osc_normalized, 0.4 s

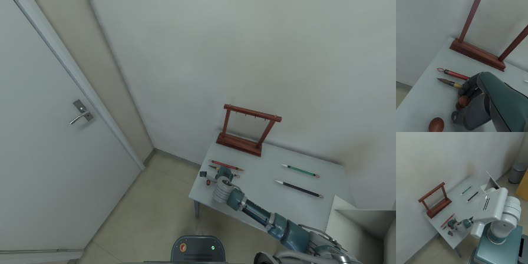R 432 -112 17, 19 16 -97, 85 -52 9, 36, tips 15 20 124, 21 71 125, 4 72 125, -12 72 121, -28 74 109. Base. Camera 130 -3 744, 66 1 -75, 1 -100 0

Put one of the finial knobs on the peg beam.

[-0.010, -0.019, 0.003, -0.031, 0.023, -0.034, 0.18, -0.001, 0.004, 0.002, 0.000, 0.000, 0.000, 0.000, 0.000, 0.000, 0.000, 0.000, 0.000, 0.000, 0.000, 0.000, 0.000, 0.000, 0.000]
